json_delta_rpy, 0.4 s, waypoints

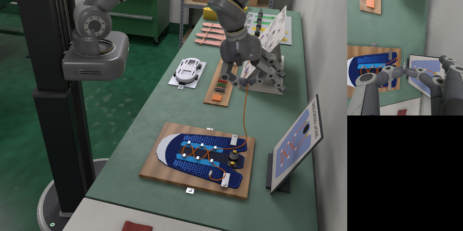R 569 -257 1058, 35 15 -92, 92 -26 30, 0, tips 0 -14 159, 30 94 176, 0 9 161, -30 94 177. Base. Camera 324 -1168 1566, 2 82 -57, 100 -1 2

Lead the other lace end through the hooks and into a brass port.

{"arm": {"position": {"x": 19.5, "y": -5.0, "z": -82.1}, "rotation": {"roll": -2.5, "pitch": -1.5, "yaw": -0.5}, "grip": 0.01, "thumb": {"thumb_x": 0.0, "thumb_y": 15.0, "thumb_z": -10.0}, "index": {"index_x": 0.0, "index_y": -0.1, "index_z": 0.1}, "middle": {"middle_x": 0.0, "middle_y": -23.0, "middle_z": -16.0}, "ring": {"ring_x": 0.0, "ring_y": -0.4, "ring_z": -0.5}}, "base": {"forward": -0.5, "left": 0.0, "turn_left": 0.0}}
